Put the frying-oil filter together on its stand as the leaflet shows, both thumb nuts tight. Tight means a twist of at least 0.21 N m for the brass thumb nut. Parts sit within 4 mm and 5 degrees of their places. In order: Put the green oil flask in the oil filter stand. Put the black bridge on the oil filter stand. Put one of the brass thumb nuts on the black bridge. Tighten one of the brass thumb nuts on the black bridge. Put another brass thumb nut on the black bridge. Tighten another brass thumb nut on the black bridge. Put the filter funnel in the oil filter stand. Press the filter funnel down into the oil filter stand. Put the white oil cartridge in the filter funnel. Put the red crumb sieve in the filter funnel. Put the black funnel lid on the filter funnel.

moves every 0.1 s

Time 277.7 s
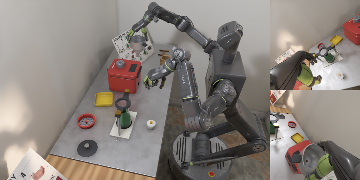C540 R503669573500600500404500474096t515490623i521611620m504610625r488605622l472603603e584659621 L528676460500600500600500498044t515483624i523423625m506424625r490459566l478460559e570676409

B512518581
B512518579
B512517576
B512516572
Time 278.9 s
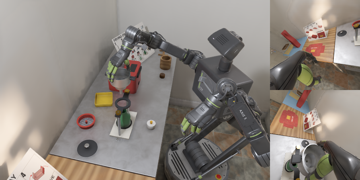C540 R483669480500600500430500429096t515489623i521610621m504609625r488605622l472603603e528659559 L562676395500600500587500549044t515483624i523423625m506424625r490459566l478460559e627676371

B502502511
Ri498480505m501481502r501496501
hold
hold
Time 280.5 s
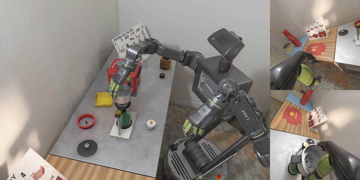C540 R485693476500600500432500427096t515488623i521610621m504608626r488604623l472603603e523671562 L563676394500600500587500550044t515483624i523423625m506424625r490459566l478460559e629676371

hold
R501498502
hold
R501500503499498500500
R501502503498496500500
R501504503
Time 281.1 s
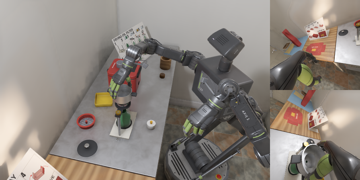C540 R485694476500600499434499425096t515488623i521610621m504608626r488604623l472603603e523673564 L563676394500600500587500550044t515483624i523423625m506424625r490459566l478460559e629676371

R501504502
R501504501
R501503501
R501503501
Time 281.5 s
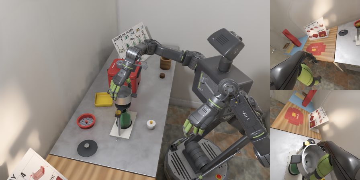C540 R485696477500600498434499425096t515488623i521610621m504608626r488604623l472603603e523674565 L563676394500600500587500550044t515483624i523423625m506424625r490459566l478460559e629676371

R501504501
R501504501
R501503502
R501503502
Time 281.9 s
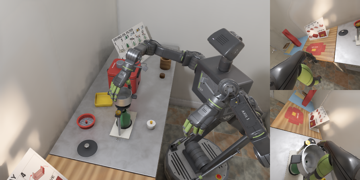C540 R485699477500600498434499425096t515488623i521610621m504608626r488604623l472603603e523675565 L563676394500600500587500550044t515483624i523423625m506424625r490459566l478460559e629676371

R501504501
R501504501
R501504501
R501504501
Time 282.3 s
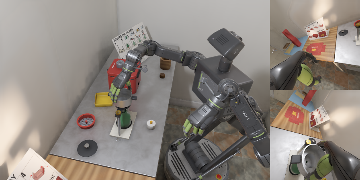C540 R485701477500600498434499425096t515488623i521610621m504608626r488604623l472603603e523676566 L563676394500600500587500550044t515483624i523423625m506424625r490459566l478460559e629676371

R501503501
R501503501
R501503501
R501504501
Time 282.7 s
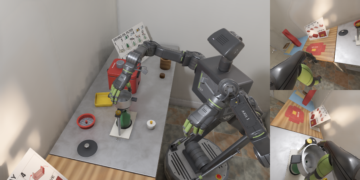C540 R485704477500600498434499425096t515488623i521610621m504608626r488604623l472603603e522677566 L563675394500600500587500550044t515483624i523423625m506424625r490459566l478460559e629676371

R501503501
R501503501
R501503501
R501498501
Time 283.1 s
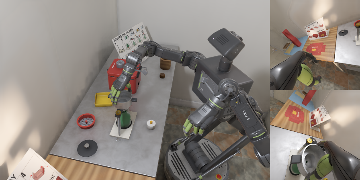C540 R485704477500600498434499425096t515488623i521610621m504608625r488604623l472603603e522678566 L563675394500600500587500550044t515483624i523423625m506424625r490459566l478460559e629676371

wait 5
R501499501t499521503i498484504m501485501
Rt499508502i499494502m500494501r500499500
Rt500499500i500501500m500501500r500501500
Rt500497499i500502498m500503498r500503498l500502499
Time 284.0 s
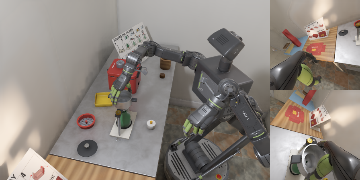C540 R485704477500600498434499425096t515486622i521611621m504609625r487605622l472603603e522678566 L563675394500600500587500550044t515483624i523423625m506424625r490459566l478460559e629676371

Rt500497499i500504497m500505497r500504498l500504497
Rt500490495i500515489m500509493r500514492l500512491
Rt499487492i500514491m500508494r500512493
Rt500492494i500506496
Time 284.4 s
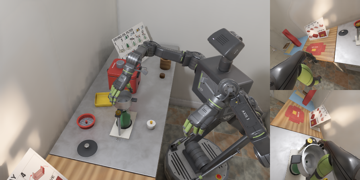C540 R485704477500600498434499425096t515476618i521624612m504618619r487617616l473611598e522678566 L563675394500600500587500550044t515483624i523423625m506424625r490459566l478460559e629676371

Rt497498498i500496503r500503498l499506495
Rt500501500i500493505l499503497
Rl499503497
hold
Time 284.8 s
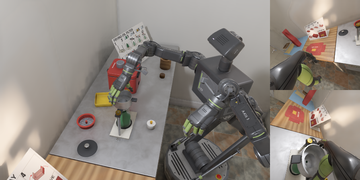C540 R485704477500600498434499425096t515474615i521619616m504620618r487620614l473614595e522678566 L563676394500600500587500550044t515483624i523423625m506424625r490459566l478460559e629676371

hold
hold
R500497501
R500488501
R502478501
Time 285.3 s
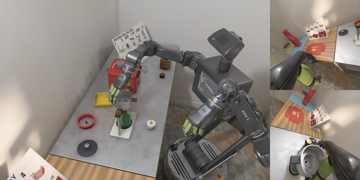C540 R485701477500600498434499425096t515474615i521618616m504620618r487620614l473614595e522677566 L563676394500600500587500550044t515483624i523423625m506424625r490459566l478460559e629676371

R511472500500500500500
R521471498500501500500
R534480496500503500500
R545492495501504500500
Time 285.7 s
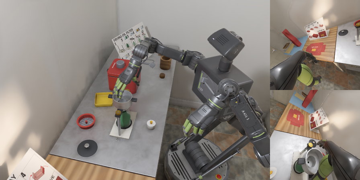C540 R496692475500600498432499427096t515474615i521618616m504620618r487620614l473614595e524671565 L563675394500600500587500550044t515483624i523423625m506424625r490459566l478460559e629676371

R549502496501504500500
R548509496500505499500
R542520496500505499500
R535531496501505500500
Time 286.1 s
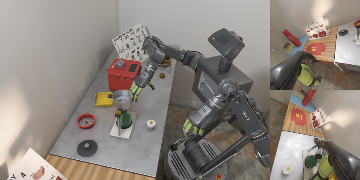C540 R516699473500600499427499432096t515474615i521618616m504620618r487620614l473614595e524669565 L563675394500600500587500550044t515483624i523423625m506424625r490459566l478460559e629676371

R526540498501505500500
R518545499500504499500
R514548500500504499500
R513550501501504499500e495519494
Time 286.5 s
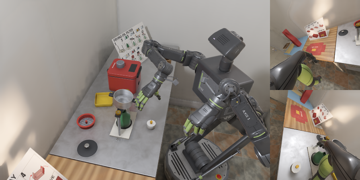C540 R524714472494600497423494437096t515474615i521618616m504620618r488620613l471623585e522675563 L564675394500600500587500550044t515483624i523423625m506424625r490459566l478460559e629676371

R511558502503504495500e495521493
R509562502504504491500l502489512
R505560504505504487500l504486518
R503554505t500501500l508477532
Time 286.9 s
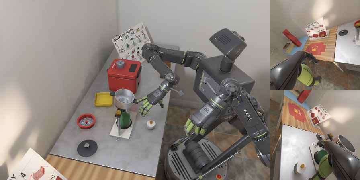C540 R527727471484599495421485440096t515474615i521618616m504620618r487620614l461638549e521680559 L564675394500600500587500550044t515483624i523423625m506424625r490459566l478460559e629676371

R501543507l510473545
R499535507505502481500l512464557
R497501501500500499500t500498499i500503499m500502498r500502498l512466556 L496500501
Rl512464557
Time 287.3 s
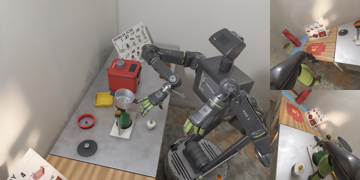C540 R526725470472596493424474441096t515474615i521620615m504621617r487621613l464633568e521680556 L563676394500600500587500550044t515483624i523423625m506424625r490459566l478460559e629676371

Ri500502499l510464545
R501515503
hold
R500517502l506468532
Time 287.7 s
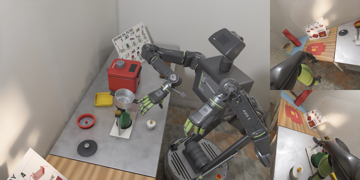C540 R526724470474596493423474442096t515472614i521621615m504622616r487622612l466632572e521678556 L564675394500600500587500550044t515483624i523423625m506424625r490459566l478460559e629676371

R500516503l506467532
R500516503l506467532
R500516503
R500515503l506466531
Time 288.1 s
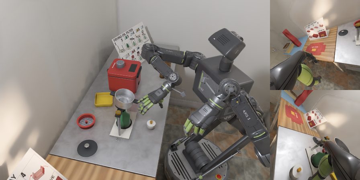C540 R526723470474596493423475442096t515472614i521621615m504622616r487622612l466631574e521678556 L564675394500600500587500550044t515483624i523423625m506424625r490459566l478460559e629676371

R500515503
R500515503l505467530
R500515503l505467529
hold
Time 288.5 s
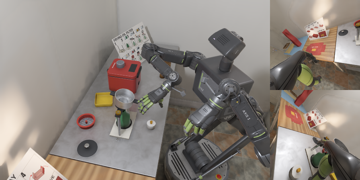C540 R526722470474596493423475441096t515472614i521621615m504622616r487622612l466629578e521677557 L564675394500600500587500550044t515483624i523423625m506424625r490459566l478460559e629676371

R501516503
R501513503
R502509503
R506506503503500487500l505469525
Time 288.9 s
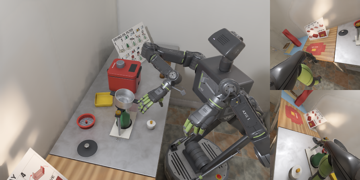C540 R526720470476597494423477441096t515472614i521621615m504622616r487622612l467625584e521676557 L563675394500600500587500550044t515483624i523423625m506424625r490459566l478460559e629676371

R511505502504500482500
R512504501504500481500l502481512
R514496499503500484500l502510494
R515499499503500486500l501516491
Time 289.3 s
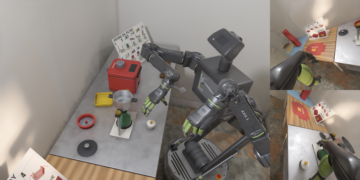C540 R533722470499600500420499440096t515473614i521621615m504622616r487622612l473606601e521676556 L563676394500600500587500550044t515483624i523423625m506424625r490459566l478460559e629676371

R512503500503499488500l500514491 L502499501
R507504501502499492500l499509493
hold
R500499501500500499500
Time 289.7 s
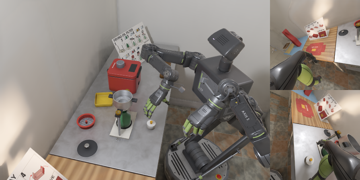C540 R536723470509600503421509440096t515472614i521621615m504622616r487622612l472617592e521677555 L563676394500600500587500550044t515483624i523423625m506424625r490459566l478460559e629676371

R500499501
hold
Rt500501500i500499500m500499500
Rt500504503i501495504m501497502r500489504l500498502
Rt502508506i502490507m502492506r500452503l500478512
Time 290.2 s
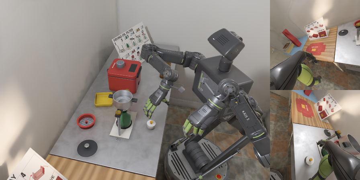C540 R536723470509600503421509440096t515475616i522619617m504620617r487614615l472616593e521678555 L563676394500600500587500550044t515483624i523423625m506424625r490459566l478460559e629676371

Rt500512507i502485509m502488508r501425477l505439508
Rt500511506i501489506m502488507r502438456l507427478
Rt501507504m501492504r502469459l506450455
Rt500504502r501493476l502483463
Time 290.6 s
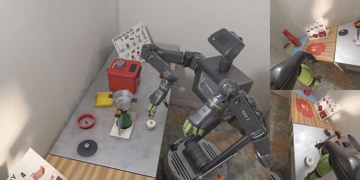C540 R536723470509600503421509440096t516487623i523606624m506607625r490541574l479539568e521678555 L563676394500600500587500550044t515483624i523423625m506424625r490459566l478460559e629676371

Rl501499486
Rt499502501i500499500m500499500r500500495l500500496
R498504503499500501500t499517501i500488501m500488500
R493512504499501502500t500513501i500486501l500500498
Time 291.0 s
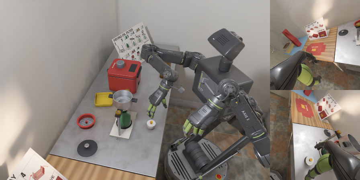C540 R535725470508600502421508440088t514495624i523597626m506599625r490540567l478539560e521678556 L563676394500600500587500550044t515483624i523423625m506424625r490459566l478460559e629676371

R489520505499502504500t500512500i500487500m500488500
R486524506499502505500i500489500m500488500
R486523506499501505500i500488500m500488500
R489518505499501504500t500503498i501488500m500488500
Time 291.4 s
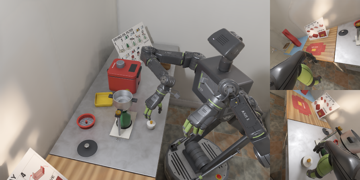C540 R529735472502600501419502441064t515504624i523582625m506584625r490540566l478539560e520684558 L563676394500600500587500550044t515483624i523423625m506424625r490459566l478460559e629676371

R494511504499501503500t500511500i500488500m500488500
Rt500513500i500495500m500493500
Rt500512500i500496500m500495500
Rt500502500i500497500
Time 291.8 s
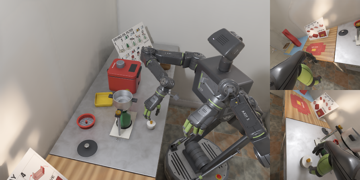C540 R528737472500600500419500442041t515518624i524573625m506574625r490540566l478539560e520686559 L563676394500600500587500550044t515483624i523423625m506424625r490459566l478460559e629676371

Rt501511498i499491498m500491498r500500498l501500498
Rt500503500i500498500m500498500r500500499l501500500
Rt501514497i500495499m500494498r500500498l500500498
R500499501t499498501i501505501m500503501r500500501l500500501
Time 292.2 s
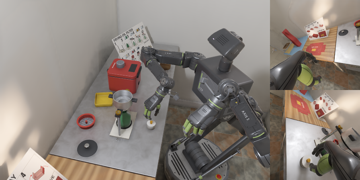C540 R527737472500600500419500442026t516527623i523567625m506568624r490540565l479539559e520686559 L563676394500600500587500550044t515483624i523423625m506424625r490459566l478460559e629676371

hold
hold
hold
R500506500
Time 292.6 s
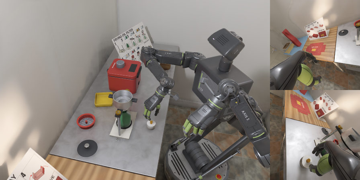C540 R527737472500600500419500442036t515521624i524572625m506572625r490540566l479539560e520686559 L563676394500600500587500550044t515483624i523423625m506424625r490459566l478460559e629676371

R500513500
R500519500
R500521500
R500518501
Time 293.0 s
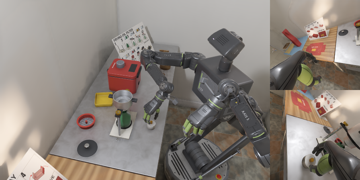C540 R527746472500600500419500442036t515521624i524572625m506572625r490540566l479539560e520690559 L563676394500600500587500550044t515483624i523423625m506424625r490459566l478460559e629676371

R501513501
R501506501
hold
hold
Rt500506500i500495500m500495500
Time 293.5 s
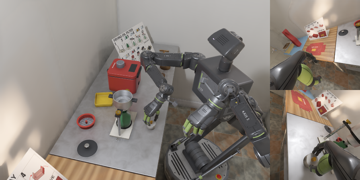C540 R527748472500600500419500442036t515521624i524572625m506572625r490540566l479539560e520692558 L563676394500600500587500550044t515483624i523423625m506424625r490459566l478460559e629676371

hold
Rt500506500i500495500m500495500
Rt500505500i500494500m500495500
Rt500504500i500495500m500495500
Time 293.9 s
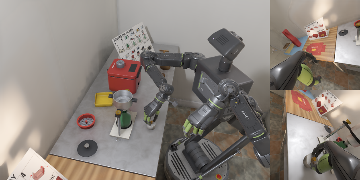C540 R527748472500600500419500442021t515529625i524565626m506565625r490540566l479539560e520692558 L563676394500600500587500550044t515483624i523423625m506424625r490459566l478460559e629676371

Rt500504500i500494500m500495500
Rt500504500i500494500m500495500
Rt500505500i500494500m500495500
Rt500505500i500494500m500495500
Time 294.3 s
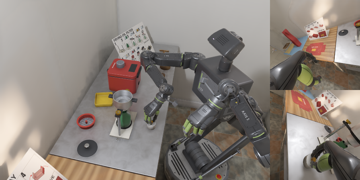C540 R527748472500600500419500442011t515533625i524558626m506560626r490540566l479539560e520692558 L563676394500600500587500550044t515483624i523423625m506424625r490459566l478460559e629676371

Rt500500499i500494500m500499500
Rt500500499i500494499m500500499
Rt500507498i499498499m500496498l500500499
Rt501516496i498497498m499493497r500500497l500500498
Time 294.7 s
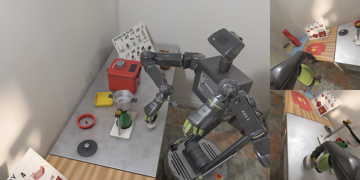C540 R527748472500600500419500442008t515534624i524553625m506559625r490540566l478539559e520692558 L563676394500600500587500550044t515483624i523423625m506424625r490459566l478460559e629676371

Rt502518495i498496498m499491497l501500497
R500497501t501515496r500500497
R500487501i499494497r500500497l501501497
R499474501m500490496r500500497
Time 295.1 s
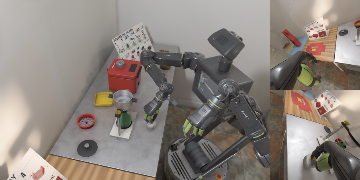C540 R527745472500600500419500442005t515536624i524553625m506559626r490540562l479540556e520691559 L563676394500600500587500550044t515483624i523423625m506424625r490459566l478460559e629676371

R497462501500502500500i499495498r500500497l500500498
R494453502500503500500r500500497l500500498
R493448502500503500500
R492447502500504500500m500490495r500501497l500501498
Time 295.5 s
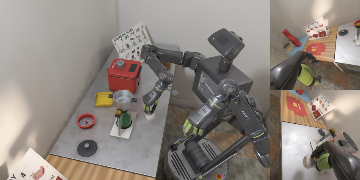C540 R524724472500600500416500445005t515536624i524553625m506559626r490540559l479540553e521681559 L563676394500600500587500550044t515483624i523423625m506424625r490459566l478460559e629676371

R492447502500504500500
R492447502500504499500
R492447502500503500500t500513495r500501499l500501499
R493448502500503500500
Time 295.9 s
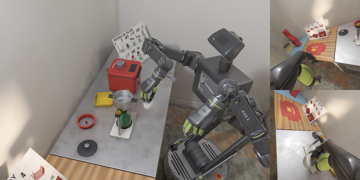C540 R520702472500600500413500450005t515536624i524553625m506559626r490541557l478541552e523669559 L563676394500600500587500550044t515483624i523423625m506424625r490459566l478460559e629676371

R492448502500504500500
R489449503500504500500i499496499r499501499
R479454504500505500500
R468463506500505500500
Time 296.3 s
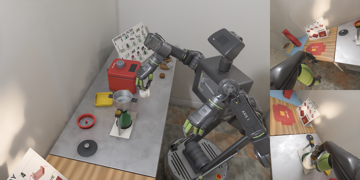C540 R513681473501600500410501456005t515536624i524553625m506559626r490542556l478542551e527660557 L563676394500600500587500550044t515483624i523423625m506424625r490459566l478460559e629676371

R459482507500505501500
R453500508500504501500t499514495m499489495r500501500
R450511509500504500500t500516494i498495498m499488494
R454517509499504500500t500518493m499487494
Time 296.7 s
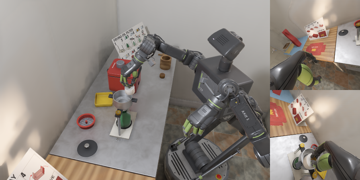C540 R492682476501600500407501462005t515536624i524553625m506559626r490543556l478542551e526661556 L563676394500600500587500550044t515483624i523423625m506424625r490459566l478460559e629676371

R467527506499503501500t500519493i498494498
R481534504i499494497
R492532502t500515495i499495498m500488495l500500499
R499524502t499512496i499497499m501489495
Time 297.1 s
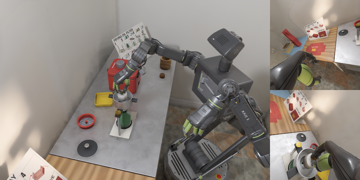C540 R484695476501600500407501464004t515537624i524552625m505559626r490543556l478542551e523669558 L563676394500600500587500550044t515483624i523423625m506424625r490459566l478460559e629676371

R501512501i499498499
hold
hold
hold
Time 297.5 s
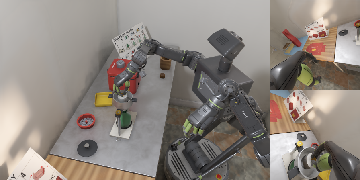C540 R484697476500600500407500464005t515536624i523553625m507560626r490543556l478542551e523670558 L563676394500600500587500550044t515483624i523423625m506424625r490459566l478460559e629676371

R502500501500500501500
R503502500500500502500
R503504500500500502500
R502504501
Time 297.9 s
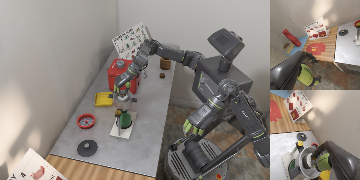C540 R485699476498600500407498464005t515536624i523553625m507560626r490543556l478542551e523671559 L563676394500600500587500550044t515483624i523423625m506424625r490459566l478460559e629676371

R501504501500500501500
R500505501
R500505501
R501504501
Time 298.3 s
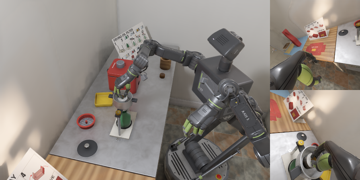C540 R485701476497600500407498464005t515536624i523553625m507560626r490543556l478542551e523672559 L563676394500600500587500550044t515483624i523423625m506424625r490459566l478460559e629676371

R501504501i500499500m499488494
R501504502
R501504502
R501504501
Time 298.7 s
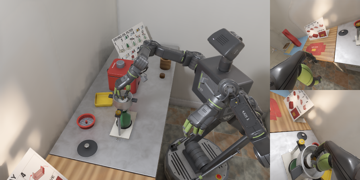C540 R485703476497600500407498464005t515536624i524553625m507560626r490543556l478542551e522673560 L563676394500600500587500550044t515483624i523423625m506424625r490459566l478460559e629676371

R501505501
R501505501
R500504501
R500504501
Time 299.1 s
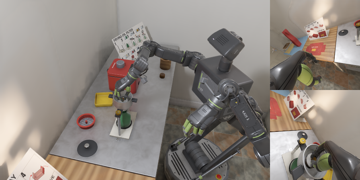C540 R485706476497600500407498464005t515536624i524553625m507560626r490543556l478542551e522674560 L563676394500600500587500550044t515483624i523423625m506424625r490459566l478460559e629676371

R501504502
R501505502
R501505501
R501504501
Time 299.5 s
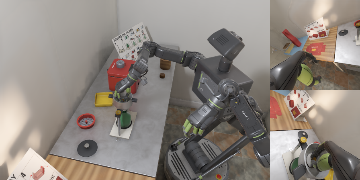C540 R485709476497600500407498464005t515536624i524553625m507560626r490543556l478542551e522675560 L563676394500600500587500550044t515483624i523423625m506424625r490459566l478460559e629676371

R501504501
R500503502
R500503502
Rt500515494m498487493
